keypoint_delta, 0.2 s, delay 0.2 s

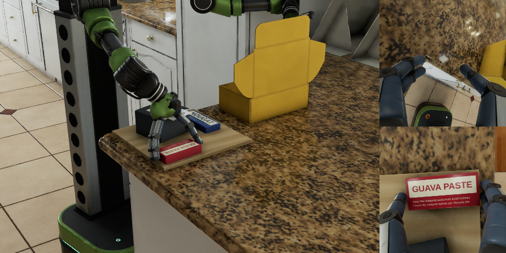R -52 692 1453, 25 91 -33, -81 1 -58, 126, tips 0 -75 146, 12 73 147, -12 73 147. L 415 624 2129, 30 74 -60, -52 -40 -75, 60, tips 0 39 145, 12 -38 147, -12 -38 147. Base. Camera 1651, -1 40 92, 100 2 0

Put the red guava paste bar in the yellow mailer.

R500500500482500487518499513t500513503i500490502m500490502 L500500500498498497502502504t500500500i500500500m500500500
